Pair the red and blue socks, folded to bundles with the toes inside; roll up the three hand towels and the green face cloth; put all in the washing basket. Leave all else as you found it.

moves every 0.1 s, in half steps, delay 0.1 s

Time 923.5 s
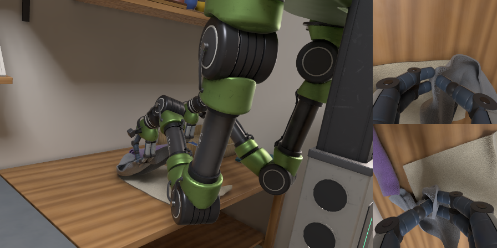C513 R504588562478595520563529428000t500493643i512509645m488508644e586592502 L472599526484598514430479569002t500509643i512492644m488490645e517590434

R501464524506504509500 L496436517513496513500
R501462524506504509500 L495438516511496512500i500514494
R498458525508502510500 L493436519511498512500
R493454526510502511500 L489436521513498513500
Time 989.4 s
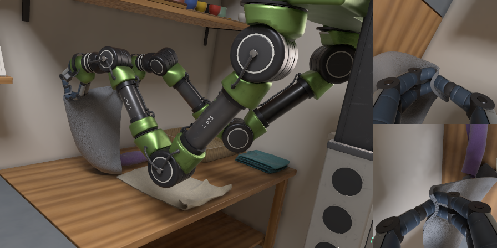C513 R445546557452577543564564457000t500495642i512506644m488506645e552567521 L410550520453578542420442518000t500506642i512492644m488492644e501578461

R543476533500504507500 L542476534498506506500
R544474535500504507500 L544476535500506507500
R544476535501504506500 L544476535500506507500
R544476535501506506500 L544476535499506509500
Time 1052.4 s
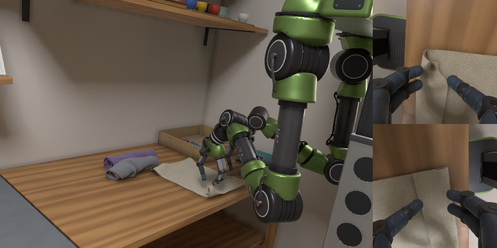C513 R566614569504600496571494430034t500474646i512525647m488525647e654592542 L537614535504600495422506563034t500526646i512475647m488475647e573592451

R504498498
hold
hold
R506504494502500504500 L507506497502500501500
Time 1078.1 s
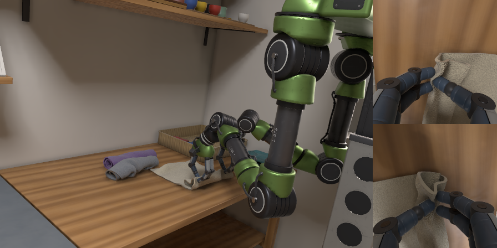C513 R557619577503600497570496429000t500492642i512510645m488508644e645593544 L527618544503600497422504563000t500506641i512492644m488492644e570592460

R487490513494500491500 L482486517493500493500t500483491
R484492514491500492500 L480490516494500491500
R483496515491500492500 L479492518492500490500
R482496517494500491500 L478494519492500490500
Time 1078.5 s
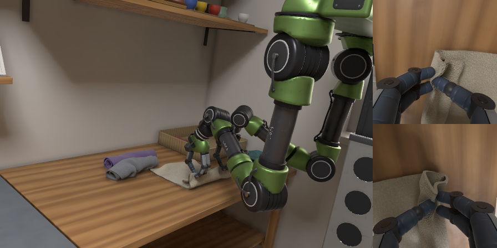C513 R554617579508599493570489429000t500492642i512510645m488508644e638592546 L524616547508599493423511563000t500506641i512492645m488492644e567592468

R482498517494500491500 L478496519491500492500
R480500516492500490500 L477500521491500492500
R479502518490500489500 L476504523490500489500
R478506519489500488500 L474508522490500489500
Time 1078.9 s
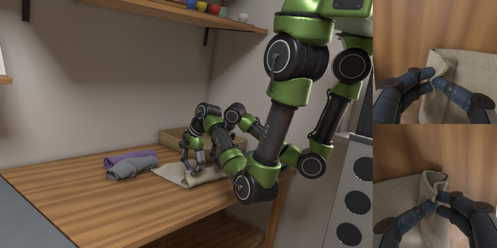C513 R551617582514598488569482430000t500492642i512510645m488508644e630592549 L520615550513598487423518562000t500506641i512492645m488492644e562591476

R478508519489500488500 L474512522489500488500
R482510517489500488500m500485493 L477516521490500489500
R484512514490500489500 L481518519490500489500
R487514513490500489500 L482520514490500489500
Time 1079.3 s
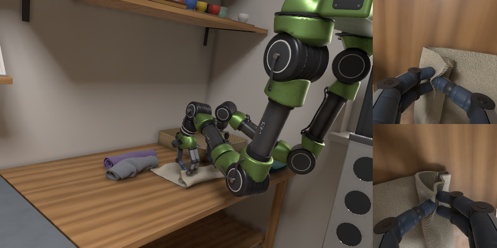C513 R547619586521596481567472432000t500492642i512510645m488508645e622590553 L516617554520596481425528560000t500506641i512492645m488492644e557589484

R489514510492500490500 L485520512492500490500
R493510507494500494500 L490514508495500492500
hold
R500500500 L500502500
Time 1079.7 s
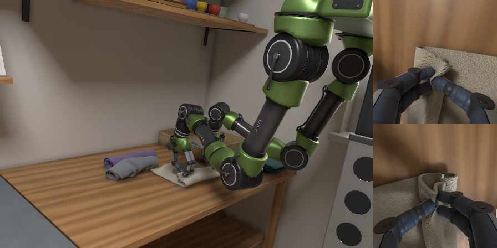C513 R545621588526594477566465433000t500492642i512510645m488508645e617588556 L513621557526594476427535559000t500506641i512492645m488492644e554588489

hold
hold
hold
R494498506 L500500500
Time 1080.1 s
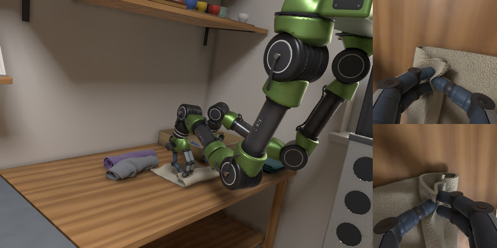C513 R545621588527593476565464433000t500492642i512510645m488508645e617588556 L513621557527593476427536559000t500506641i512492645m488492644e554587489

R485498512 L499498502
R482502514 L499498502
R484506514 L499500502
R489506510
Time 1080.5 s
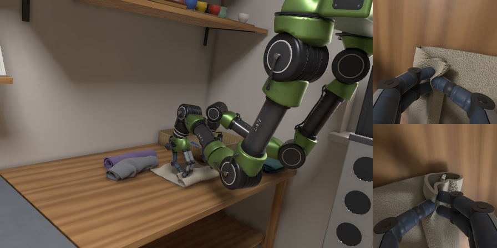C513 R543621589527593476565464433000t500492642i512510645m488509645e615587557 L513621557527593476427536559000t500506641i512492645m488492644e553587489

L500500500
hold
hold
R500500500501500503500 L498498499501500503500
R497500501502500504500t500512494i500489495m500490496 L497498501502500504500t500490495i500510495m500509496
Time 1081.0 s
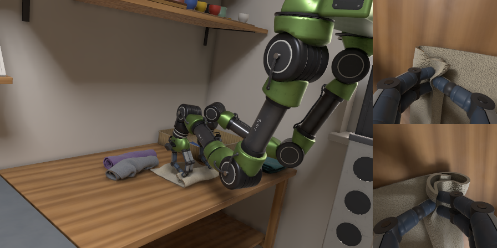C513 R541622591527593476565464433000t500492642i512510645m488509645e614587558 L513621557527593476427536559000t500506641i512492645m488492644e553587489

R496500502t500499500i500499499m500501500 L496500502t500502501i500500499m500499500
R496500502503500502500t500491503i500506502m500508502 L496500502502500504500t500511504i500492502m500492502
R496500502504500505500t500488503i500509501m500511501 L496500502504500505500t500514504i500490502m500490502
R498498503t500488503i500509502m500510502 L496498502t500513503i500491502m500491502
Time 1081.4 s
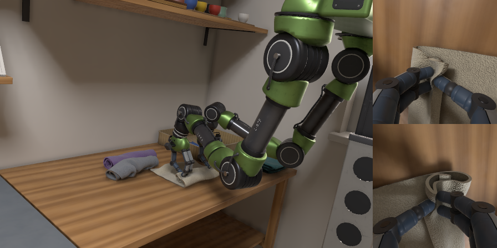C513 R541622591525594477566466433002t500491643i512511645m488510645e614587558 L512621558525594477427534559000t500507642i512490645m488490645e553587489

R498498503504500505500t500492501i500510501m500511501 L498498503505500503500t500508501i500493501m500493501
R498498503m500509501 L498498503i500496500
R496500502504500505500t500497500i500504500 L498500503504500505500t500503500i500496500m500497500
R496498502t500497500i500502500m500503500 L496500502t500503500i500496500m500497500
